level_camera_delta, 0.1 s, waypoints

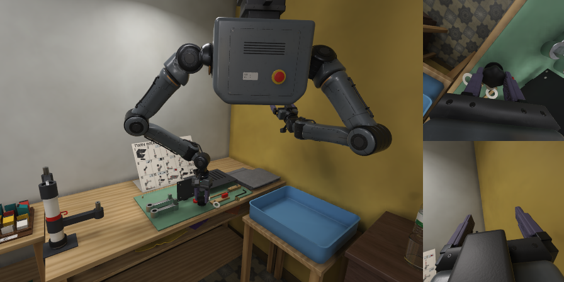R 392 107 1220, -10 -39 92, 99 -6 9, 94. L -36 575 989, 0 100 1, -92 0 40, 44. Base. Camera 1394, 1 26 97, 100 -2 0

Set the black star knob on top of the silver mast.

R500500500499500500500 L420450480499500500490 B500500500
